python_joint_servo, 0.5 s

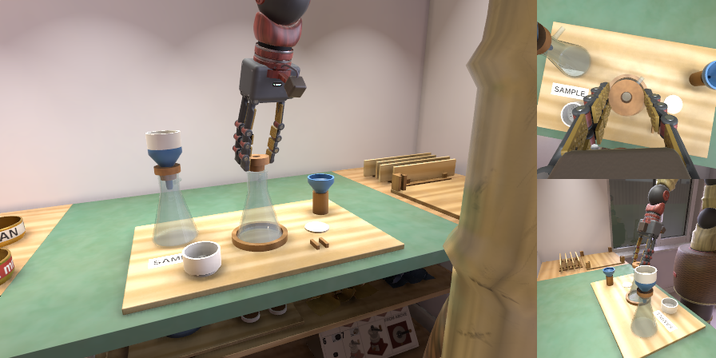R joints -36 5 25 110 1 19 -1, 490 340 195, 29 22 -93, 60 -80 0, 50. Torso joints 212. Camera -109 263 310, 96 9 -26, 8 -100 -3
arm.servo_j([-0.634, 0.080, 0.431, 1.917, 0.009, 0.337, -0.014])
arm.gripper.move(0.050)
torso.move(0.212)

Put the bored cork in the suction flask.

arm.servo_j([-0.633, 0.106, 0.451, 1.912, 0.011, 0.295, -0.017])
arm.gripper.move(0.037)
